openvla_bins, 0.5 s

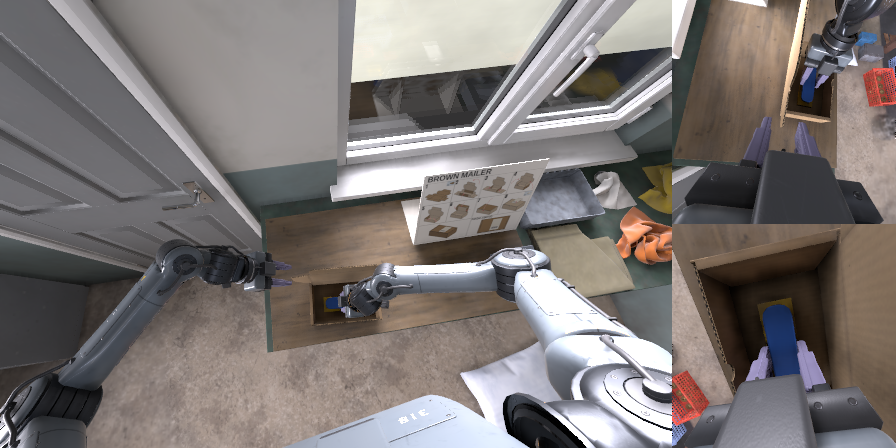R 32 268 866, -24 33 92, -7 -94 32, 37. L -146 149 729, 57 26 78, 9 92 -37, 36. Base. Head -17 69. Camera 963, 0 -36 -93

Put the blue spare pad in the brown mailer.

128 132 138 128 128 128 137 128 128 128 128 128 128 97 128 128 128 128 128
